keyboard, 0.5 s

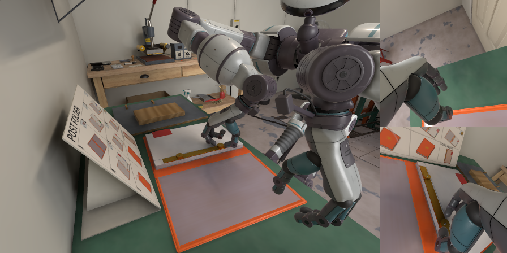R 94 408 620, 1 100 0, -92 1 39, 15, tips 24 33 134, 26 83 135, 9 54 93. L 192 326 285, -32 90 31, -55 -44 71, 41, tips 22 -28 153, 30 -88 154, 6 -89 154. Base. Camera 434, -2 46 89, 100 5 0

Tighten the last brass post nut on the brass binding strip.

R> a2 f4 s1 q43
